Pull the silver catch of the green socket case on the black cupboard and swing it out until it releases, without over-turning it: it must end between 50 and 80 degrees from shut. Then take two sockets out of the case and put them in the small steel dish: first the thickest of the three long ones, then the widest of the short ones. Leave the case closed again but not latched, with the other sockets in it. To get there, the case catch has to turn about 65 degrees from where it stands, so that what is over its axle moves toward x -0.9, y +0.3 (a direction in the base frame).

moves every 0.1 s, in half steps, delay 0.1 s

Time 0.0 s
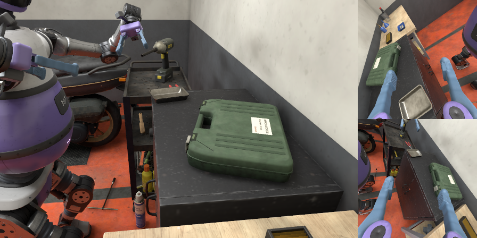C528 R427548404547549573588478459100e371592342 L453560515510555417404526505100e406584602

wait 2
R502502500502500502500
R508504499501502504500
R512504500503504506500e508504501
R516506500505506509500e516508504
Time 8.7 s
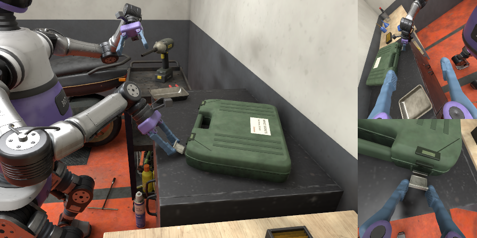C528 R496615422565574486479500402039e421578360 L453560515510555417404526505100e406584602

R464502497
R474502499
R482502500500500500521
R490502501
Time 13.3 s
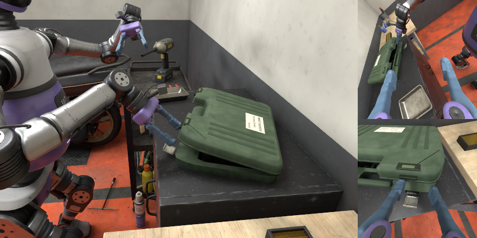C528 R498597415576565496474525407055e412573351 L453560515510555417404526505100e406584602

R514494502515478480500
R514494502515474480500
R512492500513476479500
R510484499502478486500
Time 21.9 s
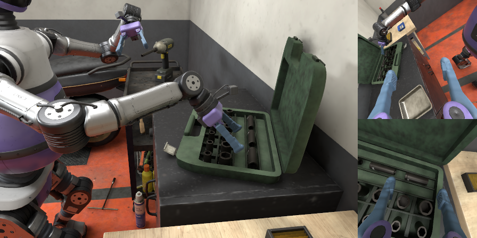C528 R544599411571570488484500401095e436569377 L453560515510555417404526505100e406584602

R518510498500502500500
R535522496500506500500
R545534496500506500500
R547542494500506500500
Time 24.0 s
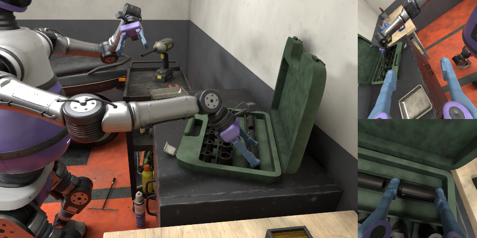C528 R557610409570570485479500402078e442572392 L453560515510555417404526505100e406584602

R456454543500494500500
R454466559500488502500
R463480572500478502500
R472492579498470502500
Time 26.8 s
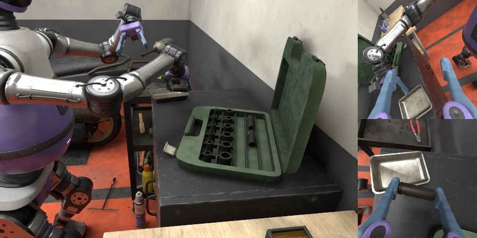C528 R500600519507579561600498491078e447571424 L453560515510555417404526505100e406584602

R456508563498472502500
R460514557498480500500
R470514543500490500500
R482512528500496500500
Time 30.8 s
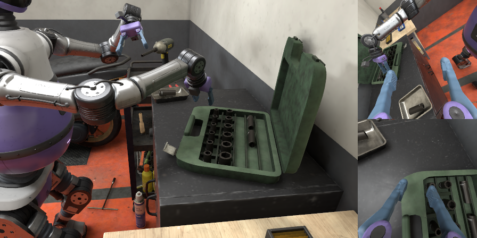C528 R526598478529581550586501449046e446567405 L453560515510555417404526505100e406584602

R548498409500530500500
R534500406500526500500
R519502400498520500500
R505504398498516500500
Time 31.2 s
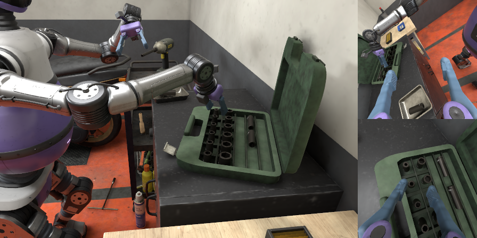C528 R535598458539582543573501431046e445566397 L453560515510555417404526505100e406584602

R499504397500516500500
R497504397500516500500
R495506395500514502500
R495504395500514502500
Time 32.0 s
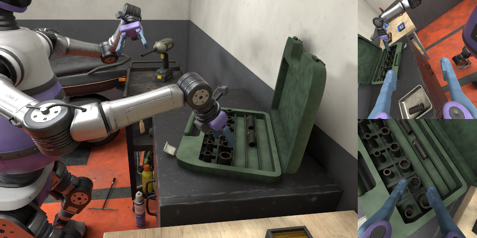C528 R534600412547582532556500417046e433568372 L453560515510555417404526505100e406584602

R495508459
R497504479500502500500
R499502490
hold
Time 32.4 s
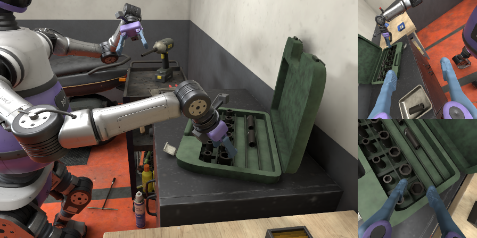C528 R533602404548582531554500416046e430568367 L453560515510555417404526505100e406584602

hold
hold
R504510501
R508520501
R510528503
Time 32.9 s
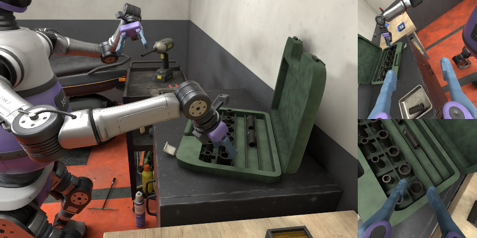C528 R533603403548582531554500416046e430569367 L453560515510555417404526505100e406584602

R510530503
R506524503
R502516500
R500508500
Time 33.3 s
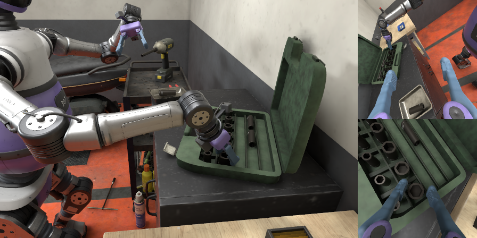C528 R535608404548582531554500416046e431571369 L453560515510555417404526505100e406584602

hold
R500500500500500500481
hold
hold
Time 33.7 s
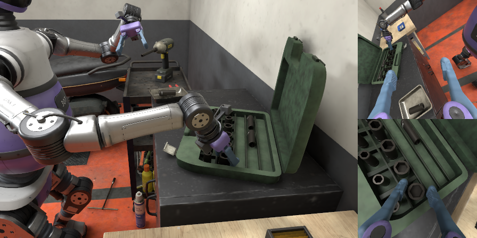C528 R535610404548582531554500416045e431571369 L453560515510555417404526505100e406584602

hold
R500500500
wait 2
R500484502
R499468504
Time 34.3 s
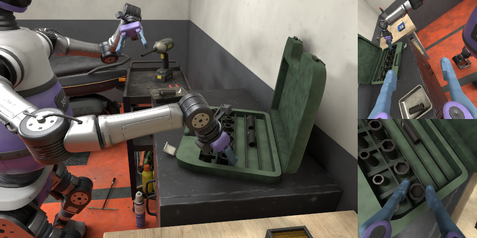C528 R535610404548582531554500416035e431571369 L453560515510555417404526505100e406584602

R496452518500498500500
R493446535500496500500
R492456560500492500500
R496470580500484500500
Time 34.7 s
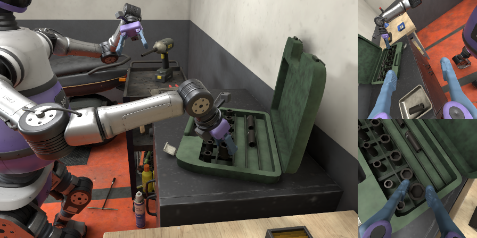C528 R535602407548582532555500416035e432568370 L453560515510555417404526505100e406584602

R500486595500478500500
R503496599500476500500
R503500603500474500500
R503498601500474500500
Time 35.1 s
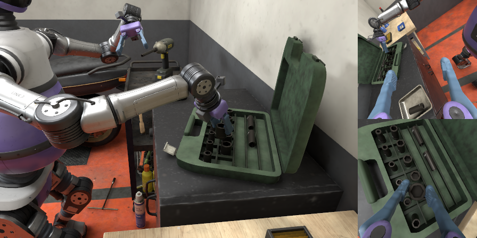C528 R534597428542582538567500426035e437566378 L453560515510555417404526505100e406584602

R503498601500474500500
R501500601500474500500
R497500600500474498500
R492498598500474498500
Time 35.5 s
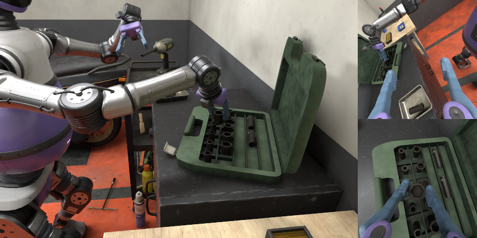C528 R535597450533582546581501441035e444565394 L453560515510555417404526505100e406584602

R476498592500474500500
R459498587500474500500
R447500584500474500500
R441500581500474500500
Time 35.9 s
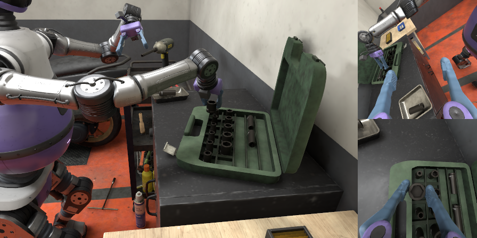C528 R530596471524582552591500458035e447565406 L453560515510555417404526505100e406584602

R439500583500472500500
R439500583502472500500
R439500581502474500500
R439500581500474500500
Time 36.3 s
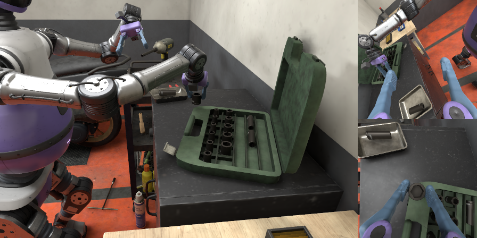C528 R517597490513582556598500478035e447567411 L453560515510555417404526505100e406584602

R439500581500474502500
R439500581500474502500
R441500581500474500500
R442500579500474500500
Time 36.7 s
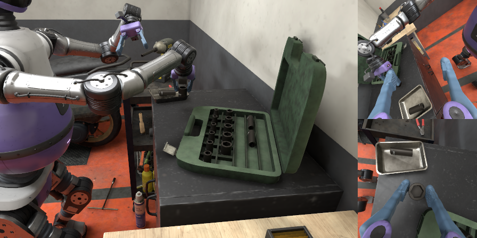C528 R503597508501582557600500498035e447567420 L453560515510555417404526505100e406584602

R446506572500480500500
R454512563500486500500
R468514542500492500500
R481512526
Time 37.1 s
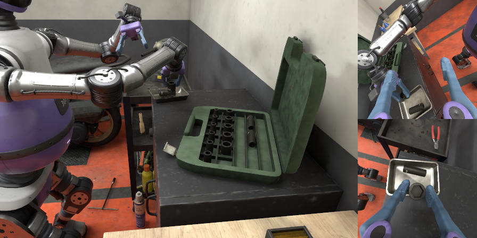C528 R492598522493582556599500512035e446567431 L453560515510555417404526505100e406584602

R490508515
R495506507
hold
hold
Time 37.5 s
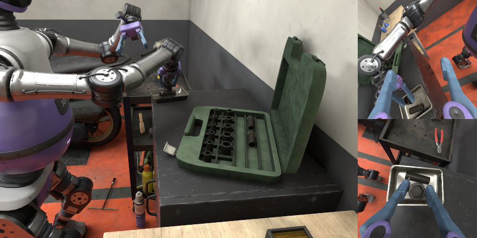C528 R488601528491582556599500515035e445568434 L453560515510555417404526505100e406584602

hold
R500512500
R500526500
R500536500
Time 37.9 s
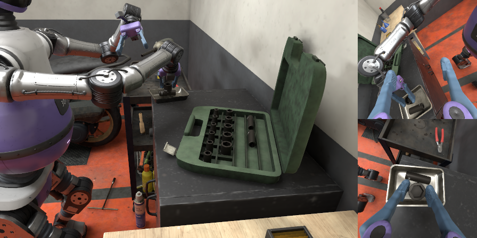C528 R488603528491582556599500515035e445569434 L453560515510555417404526505100e406584602

R500538500
R500530500
R500520502500500500521
hold
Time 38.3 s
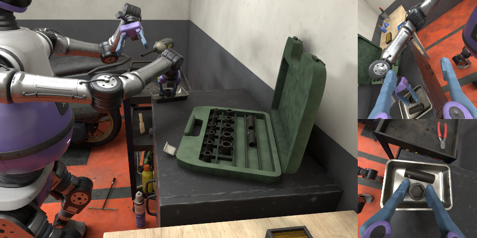C528 R488610528491582556599500515035e445573434 L453560515510555417404526505100e406584602

hold
hold
hold
hold
R500484498
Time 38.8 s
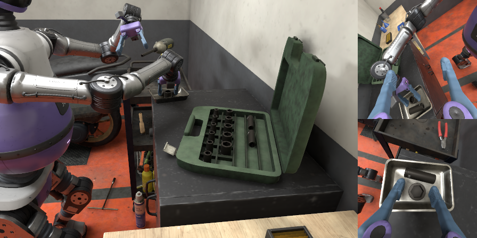C528 R488611528491582556599500515056e445573434 L453560515510555417404526505100e406584602

R503466494
R508448485
R514438472502502498500
R524440455502508496500
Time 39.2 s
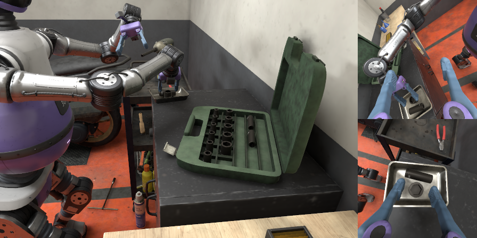C528 R489604527491582556599500515056e445570433 L453560515510555417404526505100e406584602

R530450441504516497500
R535462432507522495500
R540474426509528491500
R540480424509532489500
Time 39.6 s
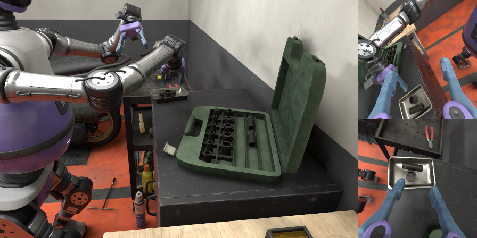C528 R495593515501580559600496504056e447567420 L453560515510555417404526505100e406584602

R540480424509532491500
R540480426509532491500e487512428
R540482426509532489500
R540480424509532489500
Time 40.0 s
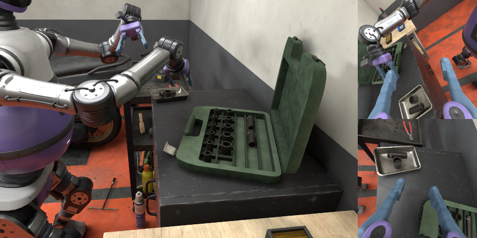C528 R504588498522575562597489479056e446568402 L453560515510555417404526505100e406584602

R540480424509532489500
R540480424509532489500
R540480424509532491500
R540480424509532491500
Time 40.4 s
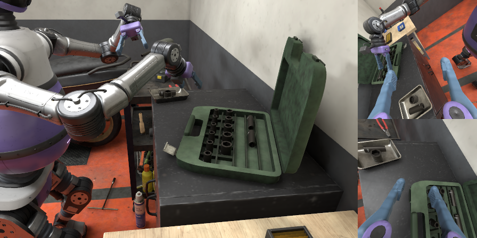C528 R513583481544568559587484454056e441569388 L453560515510555417404526505100e406584602

R540480424509532489500
R540478424509532489500
R540480422509532489500
R538480422509532489500
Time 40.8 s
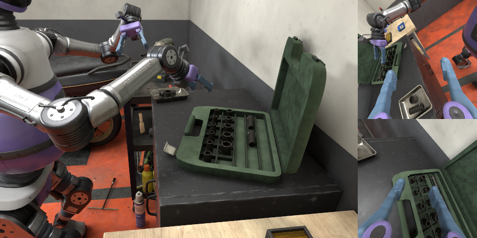C528 R522579464562559551572482433056e437570378 L453560515510555417404526505100e406584602

R538480422509532489500
R540478422509532489500
R540480422509534489500
R538480422509534489500
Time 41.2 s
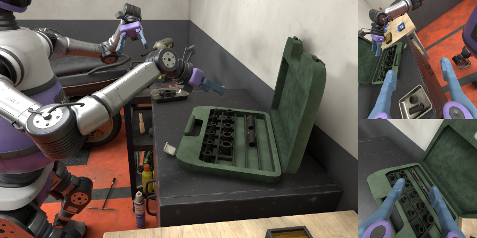C528 R530574447578550538552483417056e433570372 L453560515510555417404526505100e406584602

R538480422509532489500
R538480420509532489500
R536480422509532489500
R536478422509534489500e498498498
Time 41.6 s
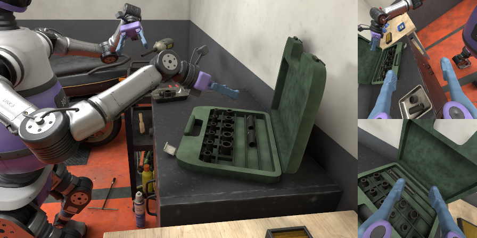C528 R539570429589541521528486405056e431572369 L453560515510555417404526505100e406584602

R536480420509534489500e504494502
R536480420509532489500
R536480422509532489500
R538482424509532491500
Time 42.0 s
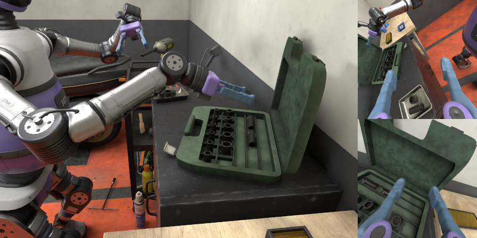C528 R547565411594533500503492400056e431571369 L453560515510555417404526505100e406584602

R538482426509530491500
R539486430505522493500
R540490437503514494500
R534494452
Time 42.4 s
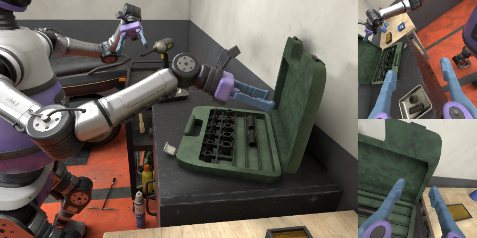C528 R556562395594528482482499402056e434571374 L453560515510555417404526505100e406584602

R526500471
R514500484
R507500493
hold
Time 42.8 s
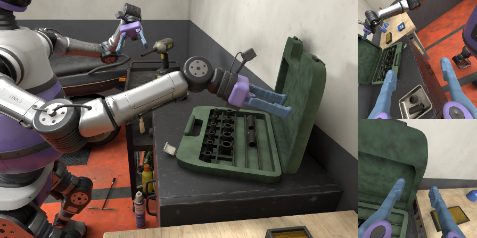C528 R561561387594527480479500402056e436569376 L453560515510555417404526505100e406584602

hold
hold
R512504498
R525506495
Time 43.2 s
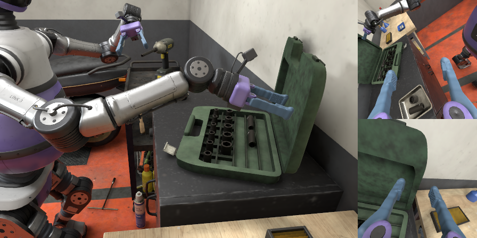C528 R562561387594527480479500402056e436569377 L453560515510555417404526505100e406584602

R535510492
R541512491
R539510491
R533508494
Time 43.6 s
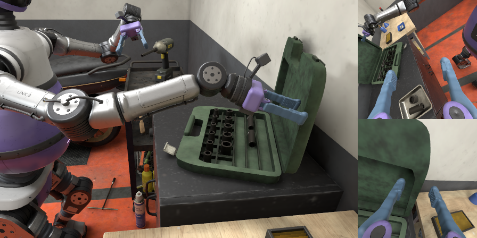C528 R569563385594527480479500402056e440566384 L453560515510555417404526505100e406584602

R523506495
R513504496
hold
hold
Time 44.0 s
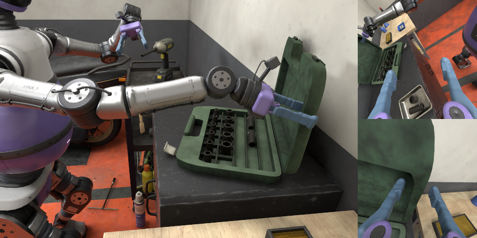C528 R575565384594527480479500402056e443563392 L453560515510555417404526505100e406584602

R500500500500502500460
hold
hold
hold
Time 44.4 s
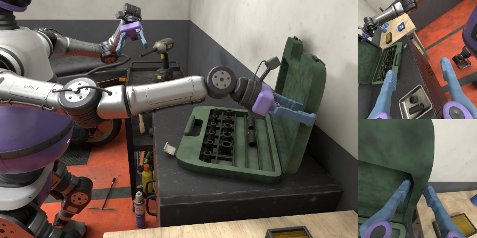C528 R575565384594527479478500402020e444563393 L453560515510555417404526505100e406584602

R500498500500500500497
hold
hold
hold
R490498501500500498500
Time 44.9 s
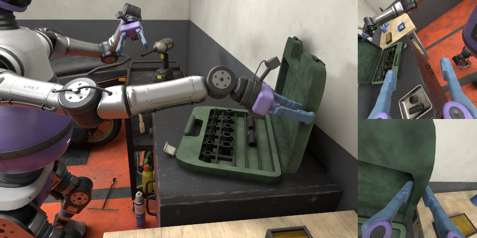C528 R575565384594527479478500402017e444563393 L453560515510555417404526505100e406584602

R479498505501500496500
R467500506499500496500
R461502509499498496500
R459504509501498496500
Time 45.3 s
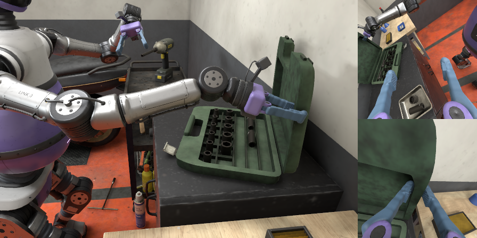C528 R570564385595523479478500402018e441567385 L453560515510555417404526505100e406584602

R461506509500500498500
R469506506498500498500e479504463
R477508505500500498540e484492470
R488506502500500500540
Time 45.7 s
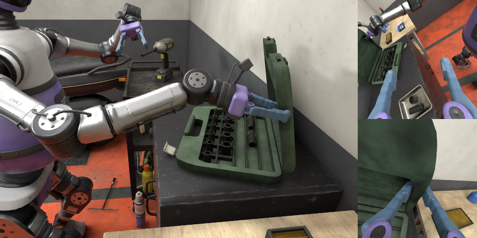C528 R562565387596520479479500402018e435572375 L453560515510555417404526505100e406584602

R496504499500500502540
R502502500500500502540
R502500500500500500522
hold
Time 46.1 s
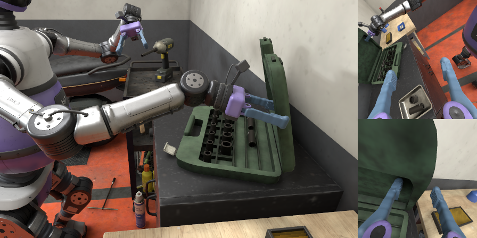C528 R561566387596520479479500402076e434571373 L453560515510555417404526505100e406584602

R500500502e500494498
R498500512502506500500e502462496
R495502509504514501500e506432497
R492502503506518499500e504440501
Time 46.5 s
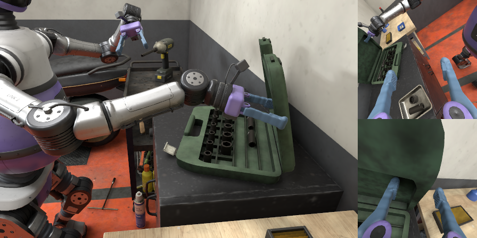C528 R560566389595520476476501403080e434568373 L453560515510555417404526505100e406584602

R490504503506520499500e509464509
R487506508508526499500e515476526
R486506516510530501500e520488535
R490504531510522503500e521484539
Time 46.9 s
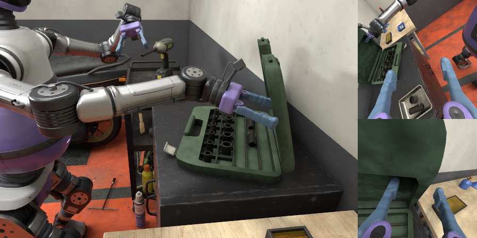C528 R558567390590521461459507409080e436558375 L453560515510555417404526505100e406584602

R494504544508512503500e516482534
R499502542500496502500e508478517
R499500538496482501500e495476493
R491502523492472501500
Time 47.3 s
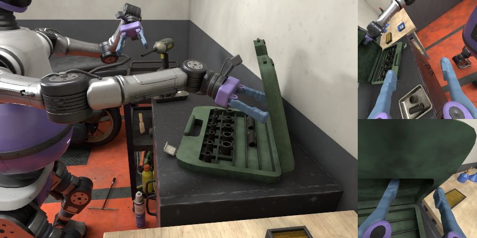C528 R556568398588523458455509411080e439554381 L453560515510555417404526505100e406584602

R482500512490468503500
R479500507487466504500
R477496507487468504500
R473486507491474505500
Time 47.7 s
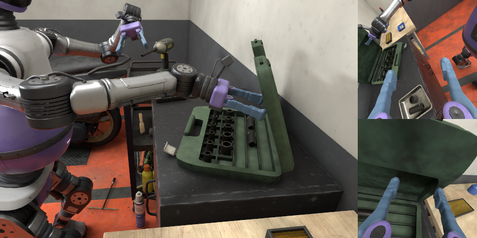C528 R553568401595523478477500403080e433553372 L453560515510555417404526505100e406584602

R468476510495484505480
R465464518497492508500
R463460523499500508500
R462460529503506506500e496470501
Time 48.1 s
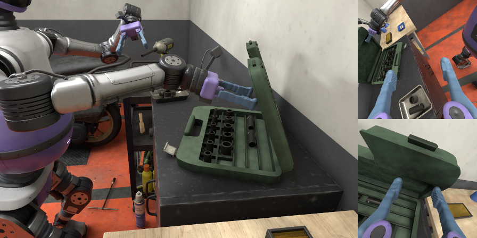C528 R545562404595527487488496401060e428549365 L453560515510555417404526505100e406584602

R460468529505510507500
R459486525505510509500
R455508518505508511500
R452524512504504515500
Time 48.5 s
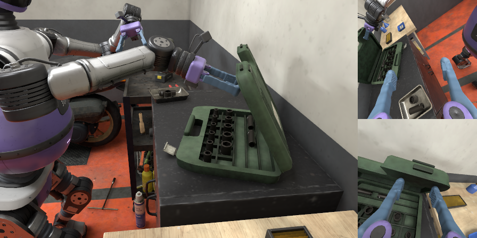C528 R536557410593534482481499402060e427545365 L453560515510555417404526505100e406584602

R456530511502502514500
R473520505
hold
hold
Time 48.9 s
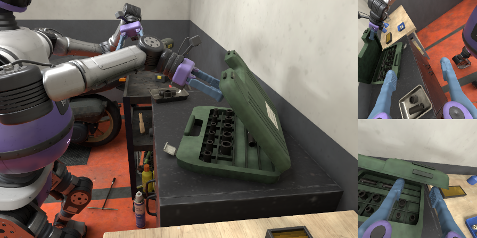C528 R528562412589541481480499402060e425545363 L453560515510555417404526505100e406584602

R498504500502500502500
R475526507503502510500
R450550512504502517500e489500489
R444560513505500521500
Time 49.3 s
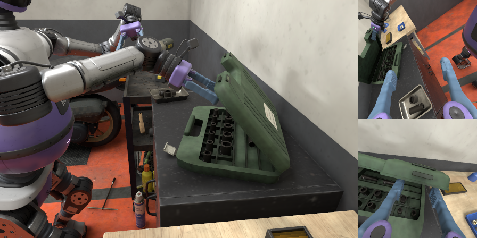C528 R526564413588544481479500402060e425545363 L453560515510555417404526505100e406584602

R448562512505500521500
R452566510505500521500
R457570509505500523500
R461574509503500521500
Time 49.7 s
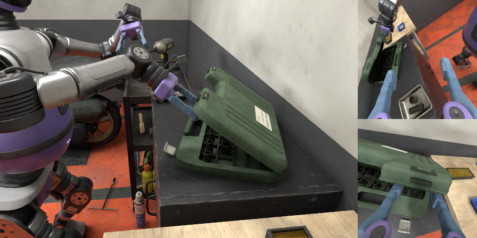C528 R514578415580557483479500402060e423547360 L453560515510555417404526505100e406584602

R465576508504500517500
R471572506504500517500e500514498
R477566505502500514500e502510500
R479558505
